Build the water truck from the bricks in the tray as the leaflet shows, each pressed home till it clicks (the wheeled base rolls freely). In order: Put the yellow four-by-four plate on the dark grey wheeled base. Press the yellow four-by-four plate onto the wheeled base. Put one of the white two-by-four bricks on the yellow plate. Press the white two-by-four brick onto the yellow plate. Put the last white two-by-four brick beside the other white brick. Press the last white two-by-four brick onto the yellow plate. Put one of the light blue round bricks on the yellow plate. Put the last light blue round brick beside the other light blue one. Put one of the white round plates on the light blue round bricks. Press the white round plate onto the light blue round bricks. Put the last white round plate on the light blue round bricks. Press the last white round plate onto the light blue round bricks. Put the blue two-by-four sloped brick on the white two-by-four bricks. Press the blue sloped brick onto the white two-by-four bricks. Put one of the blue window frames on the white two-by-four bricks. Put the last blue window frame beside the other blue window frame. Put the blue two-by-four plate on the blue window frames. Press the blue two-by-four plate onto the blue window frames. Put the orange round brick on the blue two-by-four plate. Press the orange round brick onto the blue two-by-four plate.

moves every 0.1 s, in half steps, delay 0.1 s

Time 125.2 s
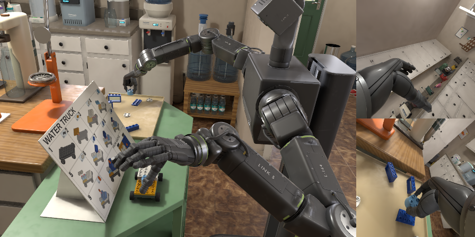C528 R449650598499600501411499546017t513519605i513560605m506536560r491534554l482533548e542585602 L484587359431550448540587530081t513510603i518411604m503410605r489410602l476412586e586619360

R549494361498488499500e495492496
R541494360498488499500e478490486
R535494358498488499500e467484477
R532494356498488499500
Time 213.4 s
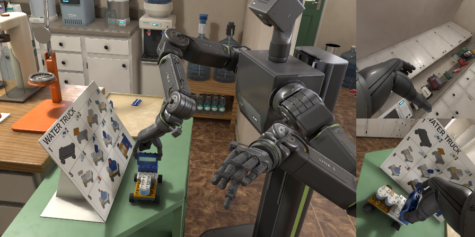C528 R483641449501600499400501503040t514504605i513575605m505537553r492536547l481535543e499571522 L524587350448550431530587540081t513510603i518411604m503410605r489410602l476412586e621619379

hold
hold
hold
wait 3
R501498506
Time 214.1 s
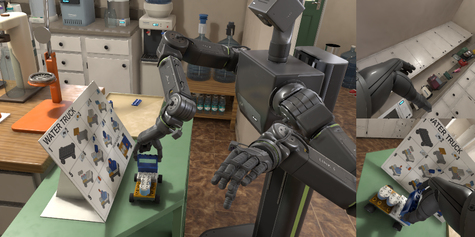C528 R483642449500600499400500503040t512504605i513575605m505537553r492536547l481535543e499572521 L524587350448550431530587540081t513510603i518411604m503410605r489410602l476412586e622619379

Rt502514500
hold
hold
hold
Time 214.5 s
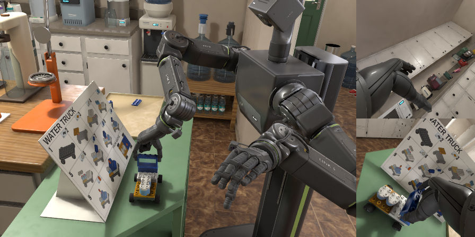C528 R483642449500600499400500503040t513504605i513575605m505537553r492536547l481535543e499572521 L524587350448550431530587540081t513510603i518411604m503410605r489410602l476412586e622619379

R502506504
R501514506
R501524506e494526498
R501530506e492534501
R501530506
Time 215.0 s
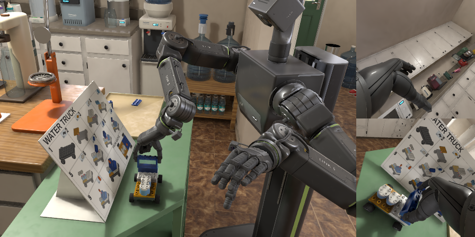C528 R483644450500600499400500503040t513504605i513575605m505537553r492536547l481535543e499574522 L524587350448550431530587540081t513510603i518411604m503410605r489410602l476412586e622619379

R500526503
R500518503498502499500
R502512501t500514499
hold
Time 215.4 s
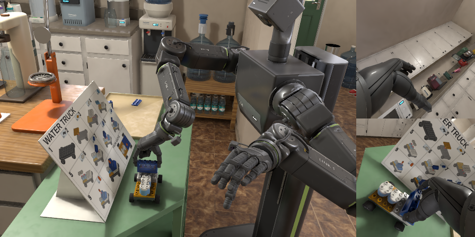C528 R483648450501600499400501503040t513504605i513575605m505537553r492536547l481535543e498578522 L524587350448550431530587540081t513510603i518411604m503410605r489410602l476412586e622619379

hold
hold
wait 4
R504500505502498501500
R504500508
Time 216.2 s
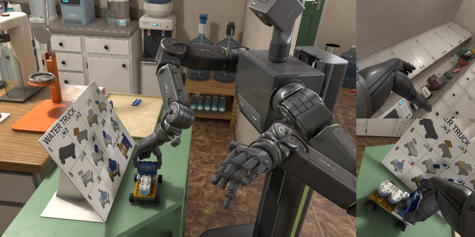C528 R483649450501600498400501503040t513504604i513575605m505537553r492536547l481535543e498579522 L524587350448550431530587540081t513510603i518411604m503410605r489410602l476412586e622619379

R502502507
R501502506
R499504504
R499504504
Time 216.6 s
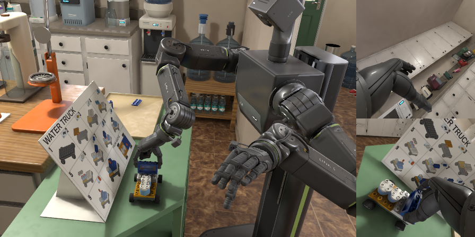C528 R483649451500600499400500503040t513504604i513575605m505537553r492536547l481535543e497579522 L524587350448550431530587540081t513510603i518411604m503410605r489410602l476412586e622619379

R502504504
R505504504
hold
R502500501
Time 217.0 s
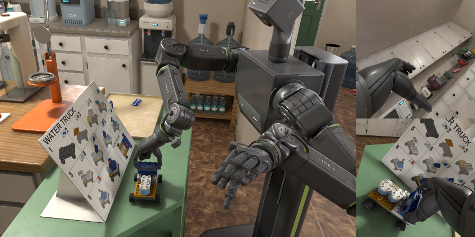C528 R483650451500600499400500503040t513504604i513575605m505537553r492536547l481535543e497579522 L524587350448550431530587540081t513510603i518411604m503410605r489410602l476412586e622619379

R502500501
hold
hold
hold
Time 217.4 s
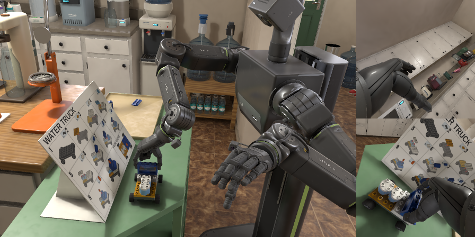C528 R483650451500600499400500503040t513504604i513575605m505537553r492536547l481535543e497579522 L524587350448550431530587540081t513510603i518411604m503410605r489410602l476412586e622619379

hold
Rt500522498i501477498
Rt501530496i502469496
R502502504t501531495i502468495
R502506504t502532495i503467495
R503510502
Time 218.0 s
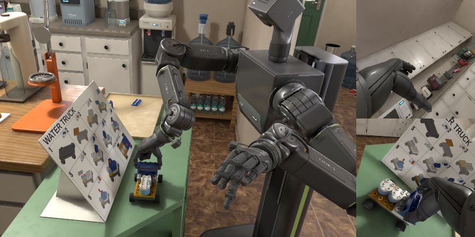C528 R483650451500600499400500503039t512505605i512575605m505537553r492536547l481535543e497579522 L524587350448550431530587540081t513510603i518411604m503410605r489410602l476412586e622619379

R503514502
R502516501
R500520503
R500518503e497520500
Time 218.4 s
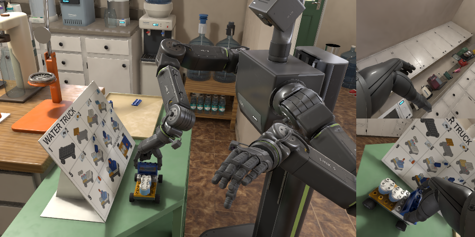C528 R483651451500600499400500503039t512505605i512575605m505537553r492536547l481535543e497580522 L524587350448550431530587540081t513510603i518411604m503410605r489410602l476412586e622619379

R502516504
R502512504
R502508504
R502504501
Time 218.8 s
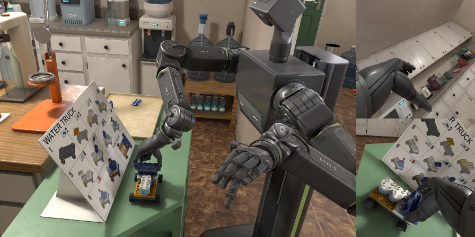C528 R483652451500600499400500503039t512505605i512575605m505537553r492536547l481535543e497581522 L524587350448550431530587540081t513510603i518411604m503410605r489410602l476412586e621619379

R502500501
R502498501
hold
hold
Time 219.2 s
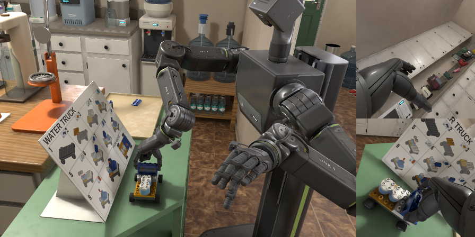C528 R483651451500600499400500503039t512505605i512575605m505537553r492536547l481535543e497581522 L524587350448550431530587540081t513510603i518411604m503410605r489410602l476412586e621619379

hold
Rt502525497i502475497
Rt500508500i500492500
Rt500499500i500501500
Rt500499500i500501500
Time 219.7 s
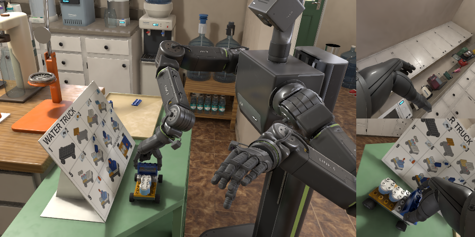C528 R483651451500600499400500503039t513505605i512575605m505537553r492536547l481535543e497581522 L524587350448550431530587540081t513510603i518411604m503410605r489410602l476412586e622619379

Rt500498500i500501500
Rt500498500i500502500
Rt500494500i500505500m500500501r500499501l500500501
Rt500495500m500499505l501498502
Ri500502500m500499506r500498505l501497504
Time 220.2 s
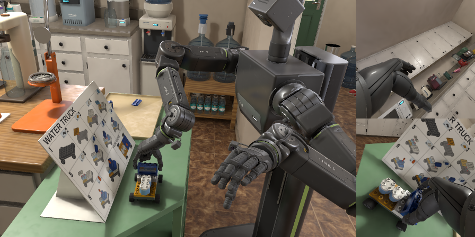C528 R483652451501600499400501503048t512499605i512581605m505537554r492536547l481535543e497581522 L524587350448550431530587540081t513510603i518411604m503410605r489410602l476412586e622619379

Rm500499506r500499503l500499503
Rm500500505r500499503l500500502
R502488504r500500504l500500501e503484500
R502474504l500500501e507468498
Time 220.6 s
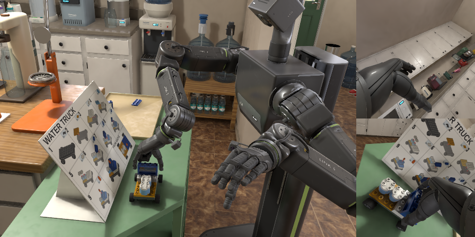C528 R483651451501600499400501503049t512497605i512582605m505536561r492534551l482533546e497581522 L524587350448550431530587540081t513510603i518411604m503410605r489410602l476412586e622619379

R503456502r500500504l500500501e511452496
R502442501r500500502l500500501e512448501
R502442501l501500501e512450501
R500452503l501500501e512456501
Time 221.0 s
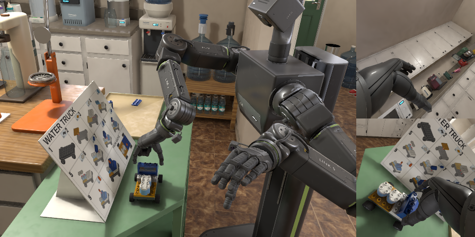C528 R483645451500600499400500503050t512497605i512581605m505536562r492534555l481533548e498575522 L524587350448550431530587540081t513510603i518411604m503410605r489410602l476412586e621619379

R500466503l500500501
Rl500500501
R503490502l500500501
hold
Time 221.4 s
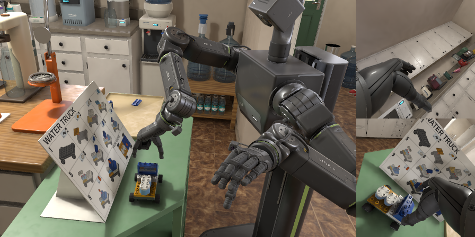C528 R483640451500600499400500503050t512497605i512581605m505536562r492534556l482533549e500569522 L524587350448550431530587540081t513510603i518411604m503410605r489410602l476412586e622619379

Rl500500501
hold
R500498503
hold
R500496503t500499500i500501500
R500490513e504484505
R499482527e508462516
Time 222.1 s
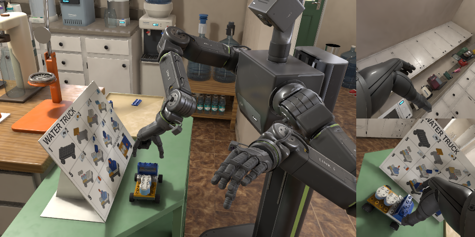C528 R483639451501600499400501503050t512496605i512582605m505536562r492534556l482533550e500569522 L524587350448550431530587540081t513510603i518411604m503410605r489410602l476412586e622619379

R497482556499496502500e512440537
R493486585500494500500e507438563
R490496615500492500500e499452593
R487502636500488500500e494468619
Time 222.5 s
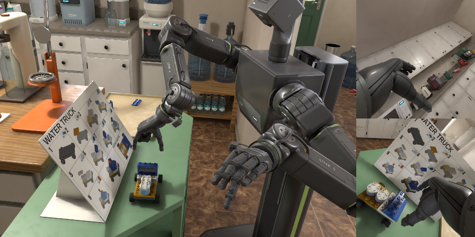C528 R482637460500600498400500500051t512496605i512583605m505536562r492534556l482533550e501561528 L524587350448550431530587540081t513510603i518411604m503410605r489410602l476412586e622619379

R486508646501486498500e495482638
R487510651501486498500
R489512653501486498500
R486512653501486498500
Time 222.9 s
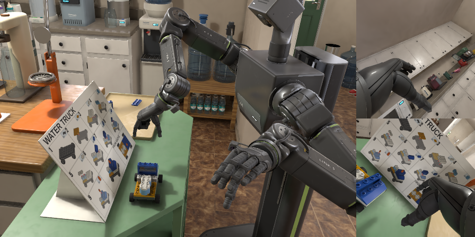C528 R479638482500600498400500493051t512496605i512583605m505536562r492534556l482533550e500557548 L524587350448550431530587540081t513510603i518411604m503410605r489410602l476412586e621619379

R483512651501484498500e528538670
R474512649502484501500e539566679
R464512646502486501500e552590679
R453512643502486501500e568598668
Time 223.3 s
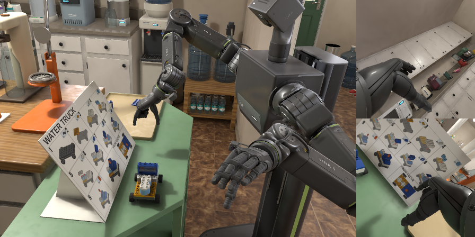C528 R476640506500600498401500484051t512496605i512583605m505536562r492534556l482533550e504562576 L524587350448550431530587540081t513510603i518411604m503410605r489410602l476412586e622619379

R443512640502486501500e577596642
R431512636502486501500e580580616
R422510632502486501500
R413510627502486501500
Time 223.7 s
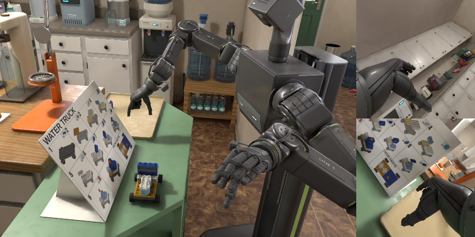C528 R466642528500600499403500476051t512496605i512583605m505536562r492534556l482533550e515577600 L524587350448550431530587540081t513510603i518411604m503410605r489410602l476412586e622619379

R409508622502486501500
R408508621502486501500
R408508621502484501500
R408506621500484503500
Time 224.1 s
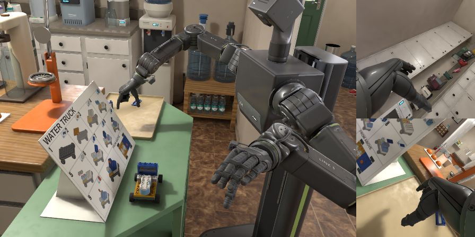C528 R454643545501600499405501470051t512496605i512583605m505536562r492534556l482533550e523583609 L524587350448550431530587540081t513510603i518411604m503410605r489410602l476412586e622619379

R406506619500486503500
R406506619500486503500
R406508619502486504500
R408510616502486504500
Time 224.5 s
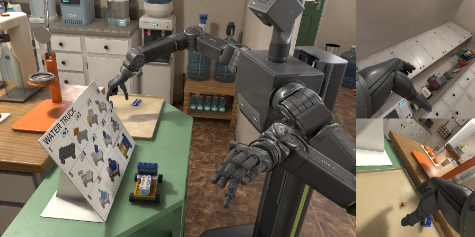C528 R437645566501600499408501461051t512496605i512583605m505536562r492534556l482533550e523585609 L524587350448550431530587540081t513510603i518411604m503410605r489410602l476412586e622619379

R417514605502488504500
R426520590500490503500
R447528565
R466534542
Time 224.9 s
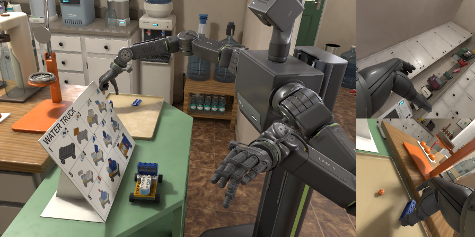C528 R423648583501600499411500455051t512496605i512583605m505536562r492534556l482533550e516589603 L524587350448550431530587540081t513510603i518411604m503410605r489410602l476412586e622619379

R483530519
R494522508
hold
hold
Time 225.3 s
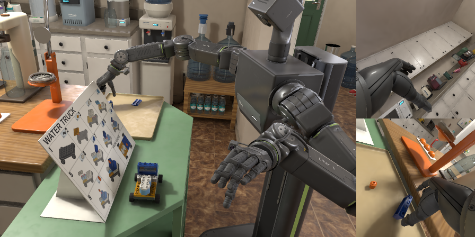C528 R420652587500600499411500454051t512496605i512583605m505536562r492534556l482533550e512593599 L524587350448550431530587540081t513510603i518411604m503410605r489410602l476412586e622619379

hold
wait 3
R502498497
hold
R502498497
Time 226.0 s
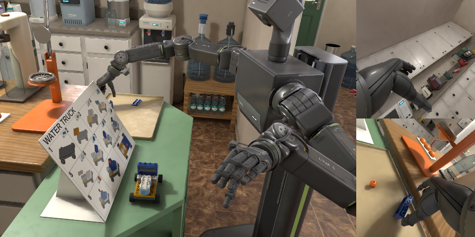C528 R420653587500600500411500454051t512496605i512583605m505536562r492534556l482533550e512593599 L524587350448550431530587540081t513510603i518411604m503410605r489410602l476412586e622619379

hold
hold
hold
R503504500
R503512500
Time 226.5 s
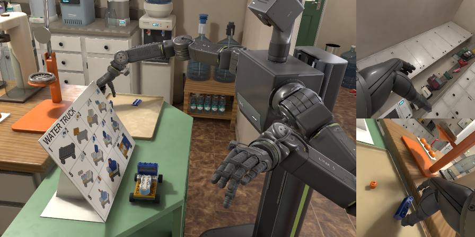C528 R420653586500600500411500454051t512496605i512583605m505536562r492534556l482533550e512593599 L524587350448550431530587540081t513510603i518411604m503410605r489410602l476412586e622619379

R503522500
R503528500
R504532501
R503534500
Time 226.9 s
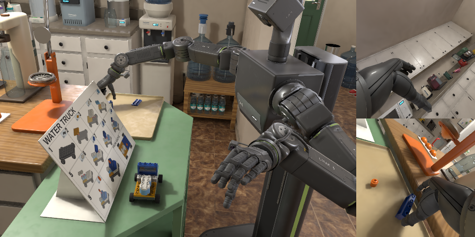C528 R420656586500600500411500454051t512496605i512583605m505536562r492534556l482533550e512595598 L524587350448550431530587540081t513510603i518411604m503410605r489410602l476412586e622619379

R503532500
R502526501
R502518501
R503512500
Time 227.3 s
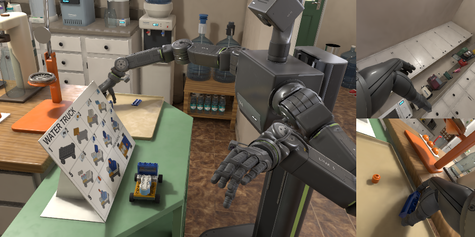C528 R420661587500600500411500454051t512496605i512583605m505536562r492534556l482533550e511597598 L524587350448550431530587540081t513510603i518411604m503410605r489410602l476412586e622619379

hold
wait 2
R502498501t500503500i500497500
Rt500508500i500491500
Ri500494500
